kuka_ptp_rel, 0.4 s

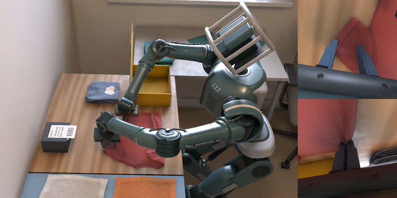R joints 103 -4 -129 70 -76 92 -24, 491 -88 17, -1 -58 -81, 100 -1 0, 3. L joints 98 27 -112 71 -65 66 -54, 565 124 30, 0 -25 -97, -100 2 0, 38. Torso joints 257. Base. Camera 432 1168 1220, -3 -75 -66, -100 1 3

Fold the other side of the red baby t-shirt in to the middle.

R: GRIP(5.7)
L: PTP_REL {A1 -0.05, A2 0.52, A3 -0.49, A4 1.43, A5 -0.74, A6 -1.01, A7 1.30}
